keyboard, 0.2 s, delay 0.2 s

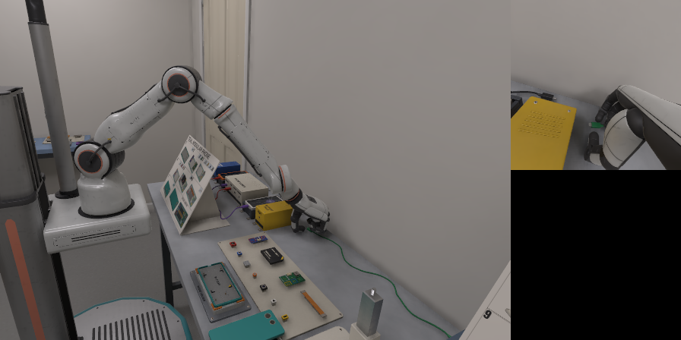R 222 590 992, 2 98 19, 98 -5 18, 13, tips 24 42 155, 25 91 157, 9 62 106, -14 57 94, -30 56 84. Base. Camera 590, 1 33 94, 100 -4 0

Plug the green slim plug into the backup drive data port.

> a2 s4 k4 q5
